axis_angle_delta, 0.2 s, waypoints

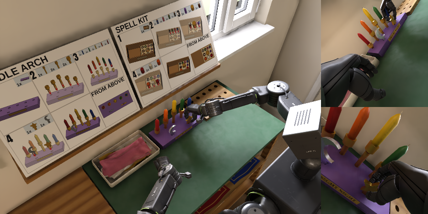R 608 -108 66, 13 3 -99, 99 0 13, 17, tips 12 25 104, 20 54 105, 6 54 105, -9 35 52, -18 33 47. L 467 187 69, 15 -8 -99, -88 45 -17, 38, tips 13 -14 105, 18 -64 105, 3 -64 105, -10 -65 102, -23 -67 92. Base. Camera 19 597 1091, 53 -45 -72, -65 -76 0

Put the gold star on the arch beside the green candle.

right position: 0.0 0.0 0.0; gripper: 1.9; thumb: 0.0 -0.1 0.0; index: 0.0 0.1 0.0; middle: 0.0 0.1 0.0; ring: 0.0 0.0 0.3; little: 0.0 0.0 0.1
left position: 0.0 0.0 0.0; rotation: 0.99 0.16 -0.03 0.1; gripper: 3.8; thumb: 0.0 0.0 0.0; index: 0.0 0.0 0.0; middle: 0.0 0.0 0.0; ring: 0.0 0.1 0.0; little: 0.0 0.0 0.0
base: 0.0 0.0 0.0
